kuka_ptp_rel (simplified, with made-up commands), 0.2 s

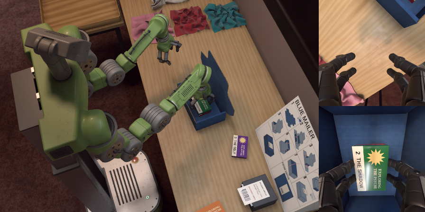R joints -29 24 46 22 37 -112 64, 561 66 798, 0 0 -100, 100 2 0, 63, tips 18 -41 147, 18 38 146, -18 38 146, -18 -41 146. L joints 19 -19 80 57 57 -140 77, 496 328 902, 15 0 -99, -75 -65 -11, 69, tips 19 43 146, 18 -43 146, -18 -43 147, -18 43 147. Torso joints 667. Base. Camera 192 -796 2398, 9 50 -86, 94 -33 -9

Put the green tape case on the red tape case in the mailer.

R: PTP_REL {A1 0.04, A2 0.31, A3 -0.42, A4 -0.10, A5 -0.14, A6 0.28, A7 -0.18}
R: GRIP(67.5)
R: SET_thumb({thumb_x 0.0, thumb_y -24.3, thumb_z 3.9})
R: SET_index({index_x 0.0, index_y 36.5, index_z 8.8})
R: SET_middle({middle_x 0.0, middle_y 35.5, middle_z 8.8})
R: SET_ring({ring_x 0.0, ring_y -36.3, ring_z 7.9})
L: PTP_REL {A1 0.00, A2 0.05, A3 -0.04, A4 -0.03, A5 -0.01, A6 0.02, A7 -0.01}
L: GRIP(69.8)
